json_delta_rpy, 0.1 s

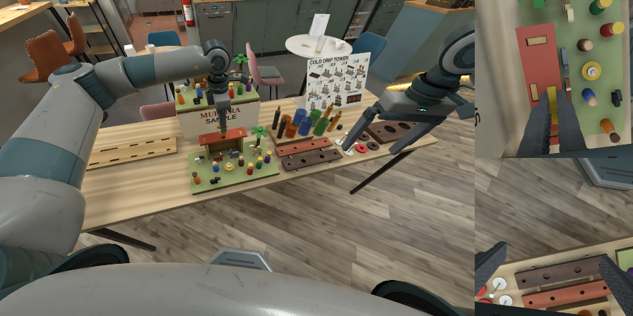R 479 -353 280, 0 0 -100, 0 100 0, 128. L 607 119 198, 0 0 -100, -93 -37 0, 10. Base. Camera 129 7 639, 60 7 -80, 11 -99 0

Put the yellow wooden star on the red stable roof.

{"left": {"position": {"x": 0.4, "y": 0.2, "z": -2.3}, "rotation": {"roll": 0.1, "pitch": -0.2, "yaw": 0.0}, "grip": 0.00}}
